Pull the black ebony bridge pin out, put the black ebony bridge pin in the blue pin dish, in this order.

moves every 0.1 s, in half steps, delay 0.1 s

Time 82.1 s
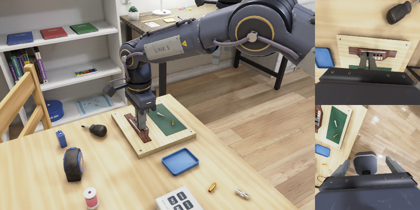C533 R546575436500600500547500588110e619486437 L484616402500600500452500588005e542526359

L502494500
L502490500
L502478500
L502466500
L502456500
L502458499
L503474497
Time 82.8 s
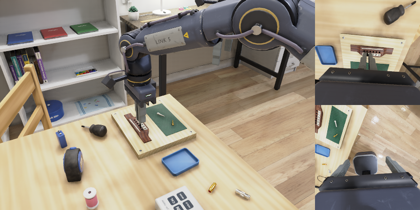C533 R546575436500600500547500588110e619486437 L484608402500600500452500588005e543522358

hold
hold
hold
hold
L514490483499500506500
L531482464496500509500
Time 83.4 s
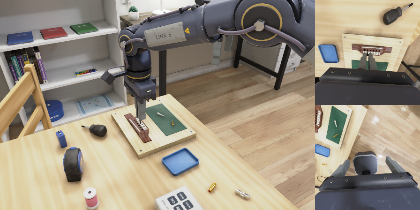C533 R546575436500600500547500588110e619486437 L485607401499600499452500588005e544519357

L550478446493500511500
L559486434493500511500
L565492427493500513500
L568498426493500511500e542434465
L565506429493500511500e538450472
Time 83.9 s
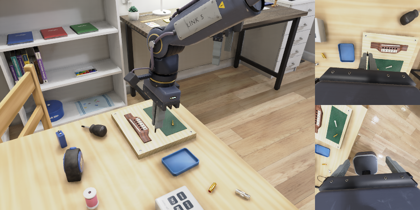C533 R546575436500600500547500588110e619486437 L502604383487599493452500588005e555499349

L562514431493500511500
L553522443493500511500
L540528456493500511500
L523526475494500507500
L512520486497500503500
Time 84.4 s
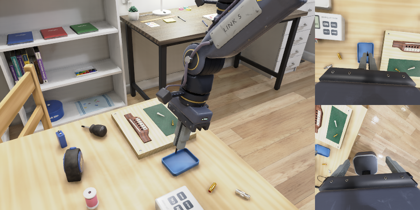C533 R546575436500600500547500588110e619486437 L512611372479597488452500588005e563492348

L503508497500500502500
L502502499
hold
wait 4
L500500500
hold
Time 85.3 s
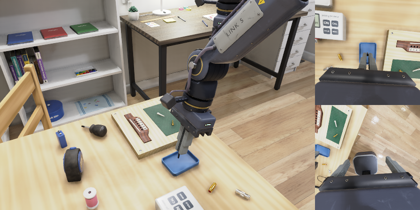C533 R546575436500600500547500588110e619486437 L512612371478597488452500588005e563492349

hold
hold
L502512499
L502526499
L502528499
L502518500
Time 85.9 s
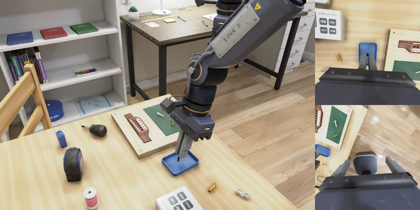C533 R546575436500600500547500588110e619486437 L512616371478597488452500588005e561495352

L502508500
hold
hold
L500500498500500500520
hold
hold
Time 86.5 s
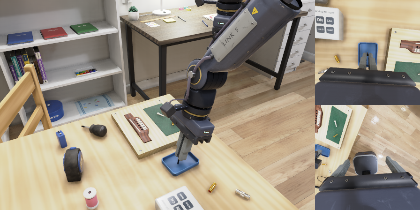C533 R546575436500600500547500588110e619486437 L512617371478597488452500588005e561495352

hold
L502500500
L502498500
L502488500
L502468499
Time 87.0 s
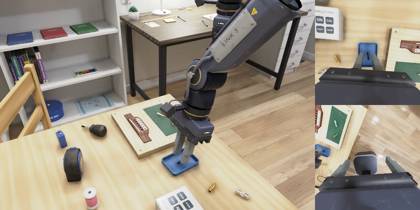C533 R546575436500600500547500588110e619486437 L512617371478597488452500588025e561495352

L502442500
L502418500
L502410500
L502420499
L500444498
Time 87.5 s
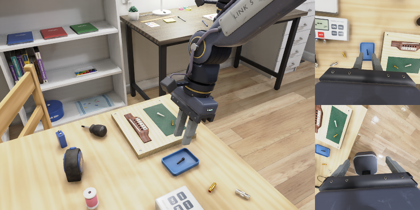C533 R546575436500600500547500588110e619486437 L512598372478597489452499588025e569486343

hold
L502494500
hold
hold
hold
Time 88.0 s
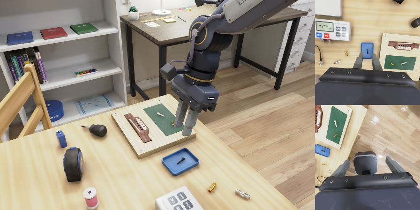C533 R546575436500600500547500588110e619486437 L512595372478597488452500588025e570485341

hold
hold
hold
hold
hold
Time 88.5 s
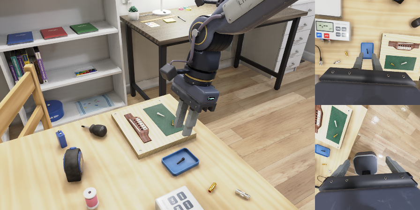C533 R546575436500600500547500588110e619486437 L512595372478597488452500588025e570485341

done
